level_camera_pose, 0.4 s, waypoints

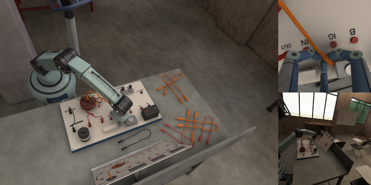R -16 1001 568, -6 97 25, 95 13 -28, 14, tips 0 -15 131, 14 9 131, -13 5 131. Base. Camera 1047, 8 79 61, 99 -10 0
R496750392494597525595513472014t500500500i500500500m500500500 B500500500

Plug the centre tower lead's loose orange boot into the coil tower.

R496745392494597525595513472000t500504498i492492494m508503497
